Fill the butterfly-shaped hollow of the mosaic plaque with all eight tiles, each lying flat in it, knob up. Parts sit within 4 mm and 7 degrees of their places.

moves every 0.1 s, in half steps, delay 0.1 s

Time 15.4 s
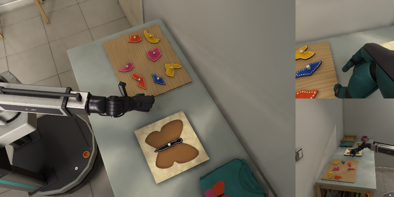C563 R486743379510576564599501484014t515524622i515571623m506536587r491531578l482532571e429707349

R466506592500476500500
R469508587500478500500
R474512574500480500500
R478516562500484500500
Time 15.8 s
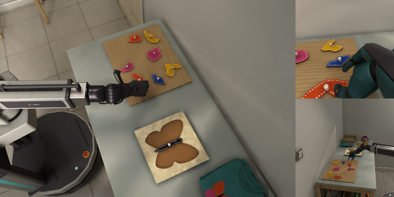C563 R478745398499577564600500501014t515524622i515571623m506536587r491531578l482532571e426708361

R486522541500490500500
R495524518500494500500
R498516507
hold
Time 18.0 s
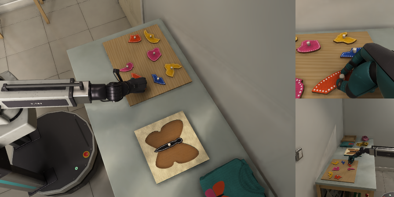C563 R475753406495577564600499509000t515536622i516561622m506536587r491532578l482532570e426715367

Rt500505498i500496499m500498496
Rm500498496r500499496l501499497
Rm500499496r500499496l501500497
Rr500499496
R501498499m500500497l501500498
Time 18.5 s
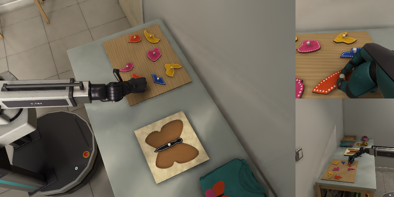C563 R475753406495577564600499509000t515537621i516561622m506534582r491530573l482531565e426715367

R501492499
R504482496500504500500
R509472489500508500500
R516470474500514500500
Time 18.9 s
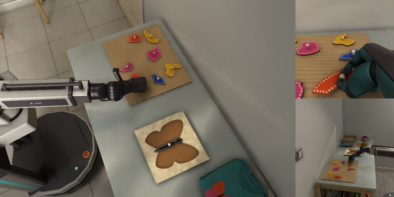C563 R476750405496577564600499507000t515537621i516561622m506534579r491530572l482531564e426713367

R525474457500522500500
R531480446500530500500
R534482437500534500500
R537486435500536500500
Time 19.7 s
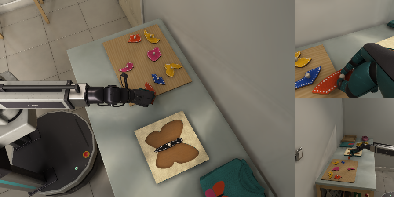C563 R491742379525577559592500461000t515537621i516561622m506534579r491530572l482531564e427706359

R540500435499538501500
R542500433499538501500
R540500435500538500500
R539502436499538501500
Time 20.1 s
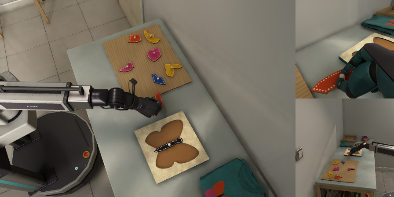C563 R500742364540577551577501437000t516537622i516561622m506534579r492530571l482531563e431705356

R540502435499538501500
R542502433499538501500
R540502435499538501500
R542504436500538500500
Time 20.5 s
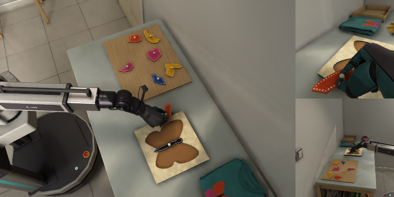C563 R509742349551577538557502418000t516537622i516561622m506534579r492530571l482531563e439705353

R540506440499536499500
R534512449497532500500
R527518458499526501500
R516530476499516501500
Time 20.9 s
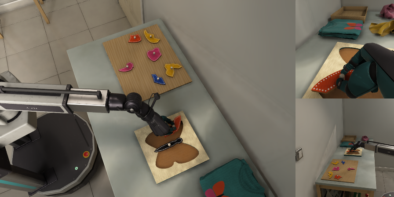C563 R517744336559577524535502406000t516537622i516561622m506534579r492530571l482531563e449706351

R507538493
R501526501
R500508500500500500500
hold
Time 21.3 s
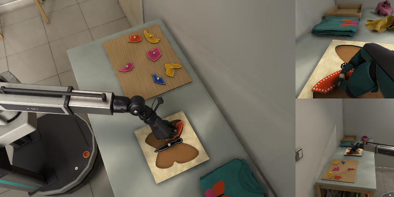C563 R518750334560577521530502405000t516537622i516561622m506534579r492530571l482531563e452711351

hold
R501502499497496500500
R500504494496494501500t500504499
R500506494496496501500
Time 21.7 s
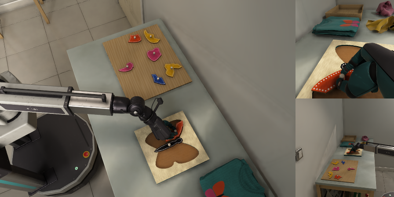C563 R518750333560577521532501405000t516537622i516561622m506534579r492530571l482531563e452712350

R501508499
R501508501
R501506501
R503504500
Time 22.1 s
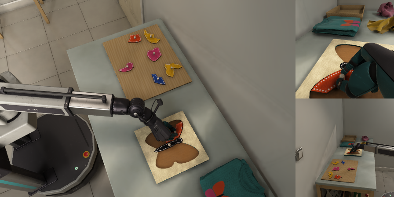C563 R518752333559578521533500406000t515537622i516561622m506534579r492530571l482531563e452713350

R506504497
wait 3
R501500501t499502500i500498500r500500499
Rt499500500i500499500r500500499l499500500
Rt500499500i500501500r499500500l499500500
R501500501r499500500l501500500
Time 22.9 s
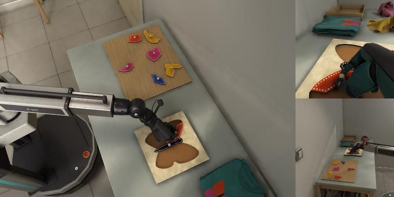C563 R519752332559578521533500406000t515536622i516561622m506534579r491530571l481531563e453714349

Rt501499500i500501500r500500501l501500500
R501498501t500498500i500502500r501500500
R501492501t500495500i500505500m500500501l500500501
R501486501t500490500i500509501m500501504r500501503l500500503
R500476503500498500500t499490500i499509501m500502506l500500504
R498466513500496500500m500501505l501500504
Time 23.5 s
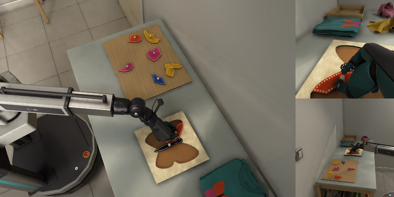C563 R519750332559578521534500406007t516529622i516568623m506534581r492530573l482531565e452711350

R493470537500492500500m500501503r500501503l501501504
R488480560500486500500i500499500m500501502r500501503
R485488580500480500500m500501502l500501502
R483490593501478499500l500501502
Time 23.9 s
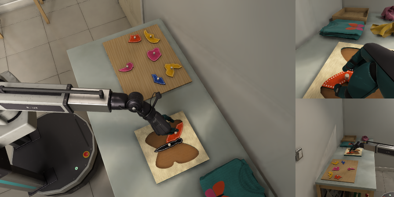C563 R517744340558578524539500408014t515524622i515572623m506536585r492531577l482531568e450707354

R481494597501476499500
R481496597500476500500
R483498599500476500500
R481498603500476500500
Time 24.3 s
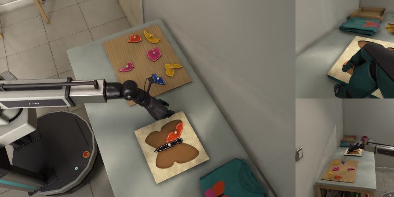C563 R512743364552578535556499417014t515524622i515571623m506536586r492532578l482532570e443706368

R481500600501476499500
R483500599503474500500
R483500599501474501500
R481500600500476500500
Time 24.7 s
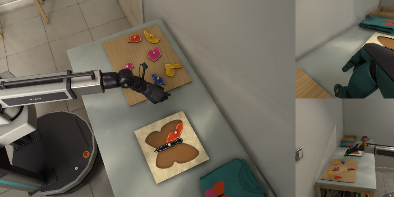C563 R509743384546577543569499427014t515524622i515571623m506536586r492532578l482532570e440706377

R481500600501476499500
R483500599503474500500
R483502599503474500500
R483502599500476500500
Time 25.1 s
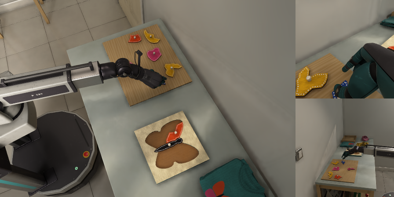C563 R504743406538577551581499442014t515524622i515571623m506536586r492532578l482532570e437706389

R483502599500476500500
R481504597503476500500
R483506596503476500500
R486508590501478499500
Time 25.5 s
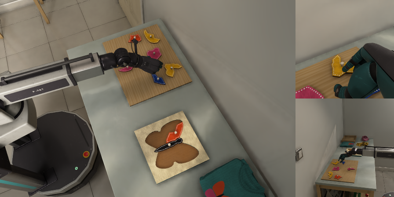C563 R499743431527577558591499459014t515524622i515571623m506536586r492532578l482532570e436707404

R486512579500480500500
R489516568501482501500
R495522541503488500500
R497526520
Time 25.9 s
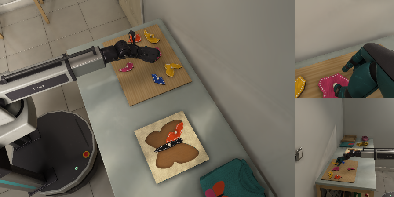C563 R496746447519577561596499471014t515524622i515571623m506536586r492532578l482532570e436709412

R500518508500498500500
hold
hold
hold
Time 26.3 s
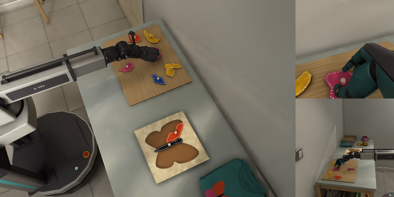C563 R495749450518577562597499474014t515524622i515571623m506536586r492532578l482532570e436712413

hold
R501500499
R502500496
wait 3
R501510499t500504500i500493499
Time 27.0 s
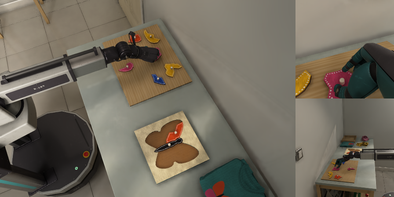C563 R495749449518577562597499474014t515524622i515571623m506536586r492532578l482532570e436712413

R500520497t500508500i500492499
R500520500t500511500
R500512500t500507500i501494499
R501506499t500505500i501495499
